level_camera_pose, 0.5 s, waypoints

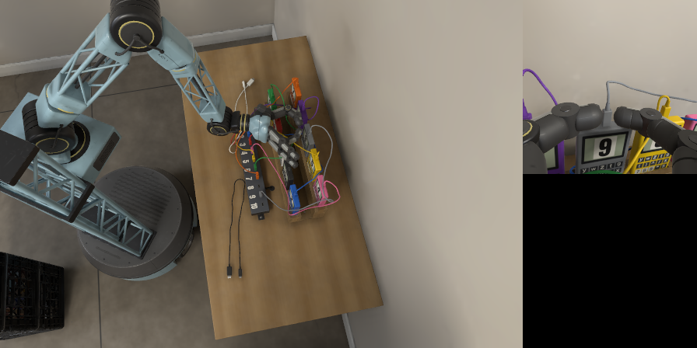R 133 1151 600, 100 1 -9, -9 -6 -99, 10, tips 0 -20 159, 30 127 155, 0 14 160, -30 126 156. Base. Camera 1420, 0 94 35, 100 0 0
R533788400600501491491494401010t500500500i500500500m500500500r500500500 B500500500

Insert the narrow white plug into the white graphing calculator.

R521767405591542500503494400016t500498499i500498502m500504500
